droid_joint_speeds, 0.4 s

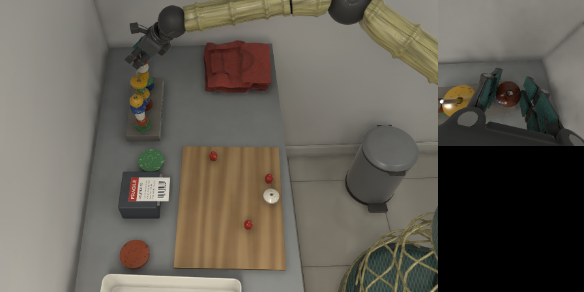R joints 111 27 49 50 -76 -46 33, 1135 -373 182, 61 -11 -79, -18 -98 0, 46. Torso joints 583. Base. Camera 688 596 1234, 10 -54 -84, -98 -18 -1

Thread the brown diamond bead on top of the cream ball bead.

[0.00, 0.00, 0.00, 0.00, 0.00, 0.00, 0.00, 0.64, 0.000, 0.000, 0.000, 0.000]
